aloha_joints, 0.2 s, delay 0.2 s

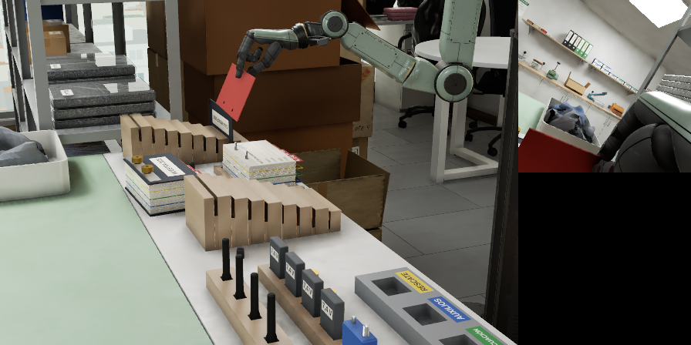R joints -7 -3 125 12 -50 -4, 620 131 247, 54 24 -81, 80 15 58, 0, tips 19 50 148, 23 64 150, 8 54 76, -14 52 68. Torso joints 710. Base. Camera 286 1945 583, 15 -94 -31, -99 -16 -1
[-0.123, -0.059, 2.175, 0.218, -0.867, -0.078, 0.00, 0.019, 0.050, 0.148, 0.023, 0.064, 0.150, 0.008, 0.054, 0.076, -0.014, 0.052, 0.068, 0.710, 0.000, 0.000, 0.000]

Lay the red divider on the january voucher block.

[-0.234, -0.197, 2.012, 0.215, -0.291, -0.041, 0.00, 0.025, 0.086, 0.129, 0.030, 0.028, 0.129, 0.008, 0.053, 0.076, -0.014, 0.052, 0.068, 0.710, 0.000, 0.000, 0.000]
